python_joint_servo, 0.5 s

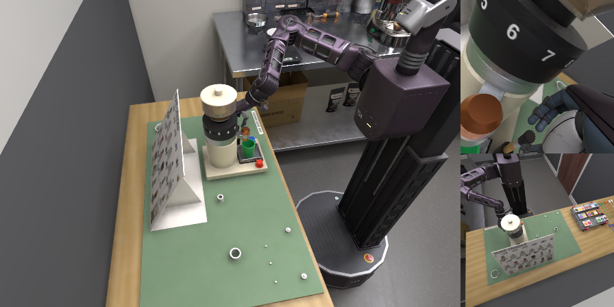R joints 110 47 -121 115 54 -66 96, 527 -173 944, 3 3 -100, 96 -26 3, 23, tips 12 22 105, 20 58 106, 5 57 106, -8 34 56, -18 33 50. Torso joints 634. Base. Camera 691 644 1665, -11 -68 -73, -98 18 -2
arm.servo_j([1.916, 0.817, -2.118, 2.015, 0.939, -1.152, 1.682])
arm.gripper.move(0.023)
arm.move_thumb(0.012, 0.022, 0.105)
arm.move_index(0.020, 0.058, 0.106)
arm.move_middle(0.005, 0.057, 0.106)
arm.move_ring(-0.008, 0.034, 0.056)
arm.move_little(-0.018, 0.033, 0.050)
torso.move(0.634)
base.move(0.000, 0.000, 0.000)

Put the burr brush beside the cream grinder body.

arm.servo_j([1.932, 0.823, -2.110, 2.029, 0.958, -1.166, 1.673])
arm.gripper.move(0.032)
arm.move_thumb(0.012, 0.015, 0.105)
arm.move_index(0.020, 0.065, 0.106)
arm.move_middle(0.005, 0.064, 0.106)
